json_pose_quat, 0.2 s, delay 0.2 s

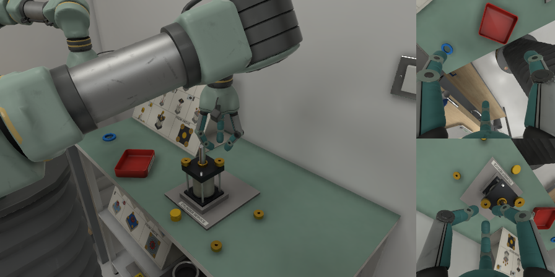R 539 -130 184, -1 0 -100, -16 99 0, 28, tips 0 -23 146, 19 11 146, -19 11 146. L 411 254 223, 0 0 -100, 0 -100 0, 142, tips 0 82 147, 71 -41 147, -71 -41 147. Base. Camera 81 -571 566, 60 63 -50, 71 -70 -3
{"right": {"position": [0.539, -0.130, 0.184], "rotation": [0.005, 0.081, -0.997, -0.001], "gripper": 0.028, "thumb": [0.000, -0.023, 0.146], "index": [0.019, 0.011, 0.146], "middle": [-0.019, 0.011, 0.146]}, "left": {"position": [0.411, 0.254, 0.223], "rotation": [0.000, -1.000, 0.000, 0.001], "gripper": 0.142, "thumb": [0.000, 0.082, 0.147], "index": [0.071, -0.041, 0.147], "middle": [-0.071, -0.041, 0.147]}, "base": [0.000, 0.000, 0.000]}

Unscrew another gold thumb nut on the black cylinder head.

{"right": {"position": [0.540, -0.131, 0.142], "rotation": [0.003, 0.055, -0.998, -0.001], "gripper": 0.033, "thumb": [0.000, -0.025, 0.147], "index": [0.021, 0.012, 0.147], "middle": [-0.021, 0.012, 0.147]}, "left": {"rotation": [0.001, -1.000, 0.000, 0.001]}}
